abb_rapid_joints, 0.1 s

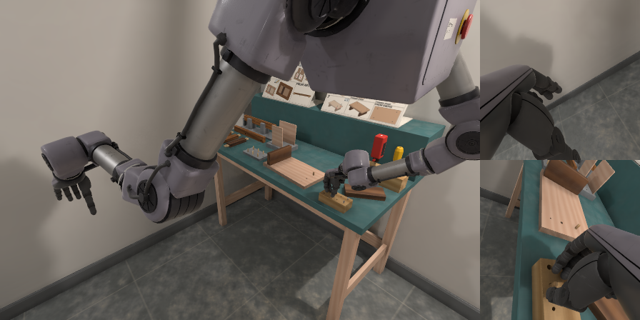R joints -39 4 91 -43 -29 73, 196 -343 61, 0 0 -100, 81 -58 0, 20, tips 15 29 125, 22 64 125, 5 64 125, -11 40 66, -27 38 59. L joints 21 20 75 22 -60 -6, 592 425 239, 0 0 -100, -100 0 0, 96, tips 15 12 123, 26 -105 124, 5 -106 125, -16 -106 122, -40 -102 103. Torso joints 698. Base. Camera -154 489 669, 65 -60 -47, -70 -72 -4
T_ROB_R: MoveAbsJ [-38.8,4.5,90.7,-42.7,-28.6,73.4], vmax, fine, tool0;
T_ROB_R: g_MoveTo 19.8;
T_ROB_R: Set_thumb [15.2,29.4,124.8];
T_ROB_R: Set_index [22.0,64.1,125.2];
T_ROB_R: Set_middle [5.0,64.4,125.1];
T_ROB_R: Set_ring [-11.3,39.8,66.1];
T_ROB_R: Set_little [-27.1,37.9,59.3];
T_ROB_L: MoveAbsJ [21.1,19.9,74.9,22.2,-60.0,-5.9], vmax, fine, tool0;
T_ROB_L: g_MoveTo 96.0;
T_ROB_L: Set_thumb [15.0,12.0,123.1];
T_ROB_L: Set_index [25.9,-105.4,124.4];
T_ROB_L: Set_middle [5.0,-106.2,125.3];
T_ROB_L: Set_ring [-16.1,-106.3,121.7];
T_ROB_L: Set_little [-39.7,-102.0,103.2];
Set_torso [698.2];
Set_base [0.0,0.0,0.0];

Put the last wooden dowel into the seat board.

T_ROB_R: MoveAbsJ [-38.3,4.5,89.0,-44.2,-27.6,75.1], vmax, fine, tool0;
T_ROB_R: g_MoveTo 20.3;
T_ROB_R: Set_thumb [15.2,29.2,124.8];
T_ROB_R: Set_index [21.7,64.7,125.8];
T_ROB_R: Set_middle [5.0,63.9,125.1];
T_ROB_R: Set_ring [-11.3,39.8,66.2];
T_ROB_R: Set_little [-27.1,37.9,59.4];
Set_base [0.0,-0.1,0.0];
